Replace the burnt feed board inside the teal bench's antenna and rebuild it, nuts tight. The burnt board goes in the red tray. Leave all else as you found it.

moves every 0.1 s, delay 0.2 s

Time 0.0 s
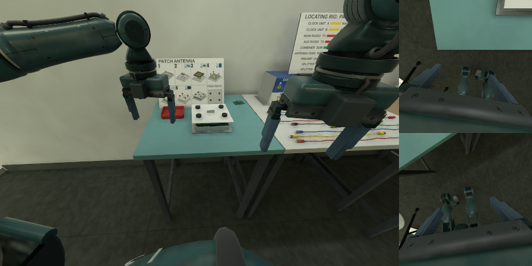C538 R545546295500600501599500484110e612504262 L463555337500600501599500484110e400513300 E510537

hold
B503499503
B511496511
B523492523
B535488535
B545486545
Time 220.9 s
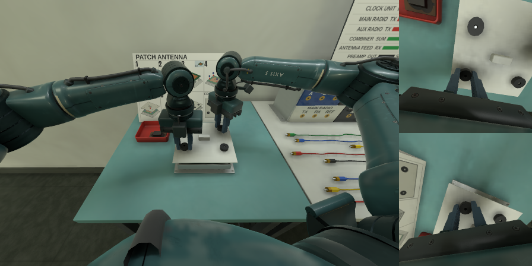C542 R519581345500600500559500419027e589529317 L486581322499600501600501497025e419532290 E484542

R501502500500516500500 L501501499499517500500e501498500
R501502500500534500500 L501501499499535500500
R501502500500549500500e500495499 L500501499500549500500
R500502500500558500500 L500501499500557500500
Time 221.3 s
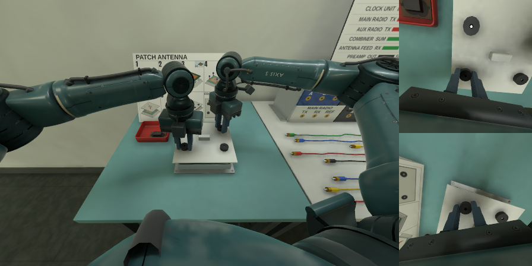C542 R519581345500600500547500412027e589529317 L486581322499600501598501481025e419531290 E484542

R500502499500562500500 L500501499499562500500
R501502499500563500500 L500501499499563500500e499504500
R501502499500563499500 L500501499500563500500
R501502500500562499500 L500501499500563500500
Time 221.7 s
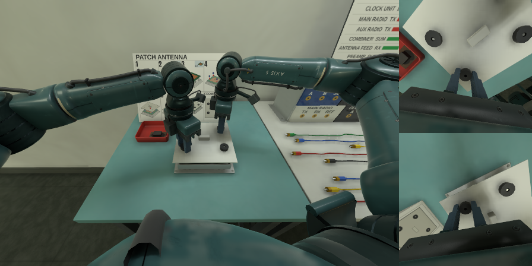C542 R519581345499600500468500405027e589527317 L486581322499600501554501416025e418533290 E484542

R500502500500562499500e499495499 L500501499500563500500e500503501
R500502500500563499500 L500501499500563500500
R500502500500563499500 L500501499500562500500
R501502500500563499500 L501501499500562500500e502502501
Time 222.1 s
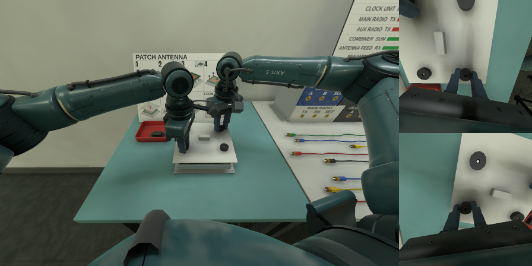C542 R519581345500600501406500466027e589526316 L486581322499600501468501405025e418534291 E484542

R501502500500563499500 L501501499500563500500
R500502500500563499500e499493499 L501501499500563500500
R500502500500562499500 L500501499500563500500
R500502500500562499500 L500501499500563500500e500500500
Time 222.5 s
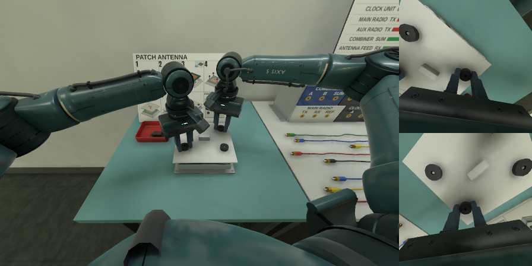C542 R519581345499600501415499552027e589524316 L486582322499600501406499465025e419535291 E484542

R501502500500563500500 L501501499500563500500
R501502500499559500500 L501501499500559500500
R501502500499538500500 L501501499500538500500
L500501499500516500500
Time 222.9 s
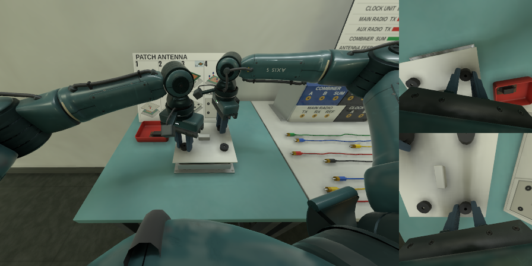C542 R519581345499600501486499599027e588522316 L486581322499600501414499551025e419536291 E484542

hold
hold
R500500500500500500500 L500500500
hold
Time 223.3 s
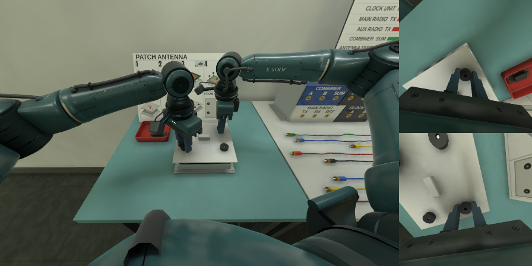C542 R518581345500600501509499600027e588521316 L486581322499600501428499570025e419537291 E484542

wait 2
R501501500500496500511 L500500500500495500513
R501501500500488500500 L500500499500487500500
R500501500500470500500 L500500499500469500500
R500500500500453500500 L500500500500453500500
R500500500500444500500 L500500500500444500500e500498500
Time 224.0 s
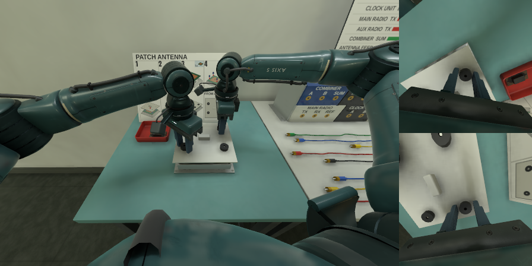C542 R519581345500600501501499600038e588522316 L486581322499600501423499563037e419537291 E484542

R500499500500442500500 L500500500500442500500
R500499500500442500500 L500500500500442500500
R500500500500442500500 L500500500500442500500e501496500
R500500500500442500500e498502501 L500500500500442500500
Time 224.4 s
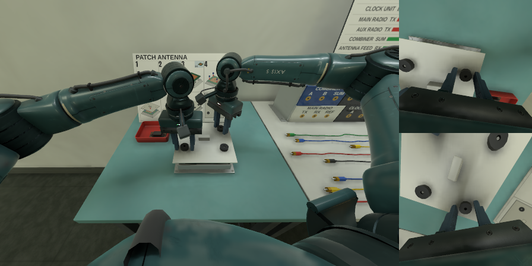C542 R519582345500600501433499574038e588524316 L486582322499600501400499494038e419537291 E484542

R500500500500441500500 L500500500500441500500
R500500500500441500500 L500500500500441500500
R500501500500442500500 L500500500500442500500
R500500500500442500500e501502500 L500500500500442500500
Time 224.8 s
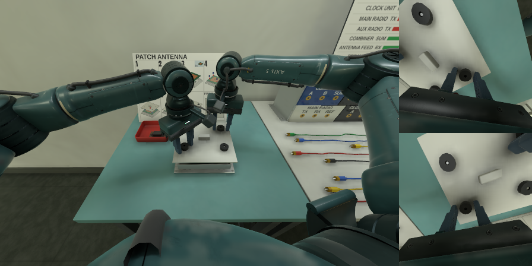C542 R519581345500600500400500500038e588525316 L486581322499600501438500422038e419535291 E484542

R500500500500442500500 L500500500499442500500
R500500500500442500500 L500500500499442500500e501495500
R500500500500442500500 L500500500500442500500
R500500500500442500500 L500500500500442500500
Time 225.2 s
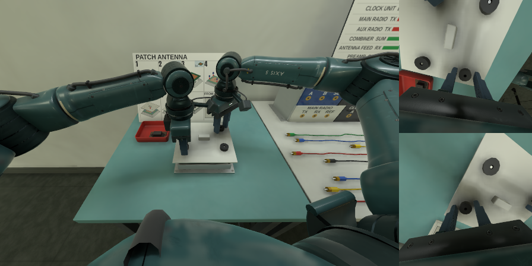C542 R519581345500600501434501425038e588527317 L486581322499600501517501401038e419535291 E484542

R500500500499442500500e501502500 L500500500500442500500
R500500500499442500500 L500500500500442500500
R500500500500445501500 L500500500500446500500e499494499
R500501500500465500500 L500500500500465500500
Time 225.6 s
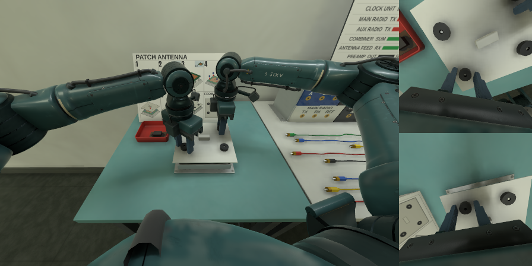C542 R519581345500600500511500401038e589529317 L486582322499600500585501447038e419534291 E484542

R500500500500486500500 L500500500500486500500
L500500500
hold
R500500500500502500483 L500500500500501500482
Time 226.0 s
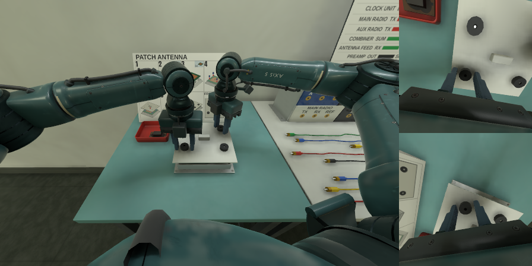C542 R519581345500600501559500420038e589529317 L486581322499600501600501496038e419532290 E484542

R500500500500506500500 L500500500500505500500
R500500500500512500500 L500500500500512500500
R500500500500530500500 L500500500500530500500
R500500500500547500500e500495499 L500500500500548500500
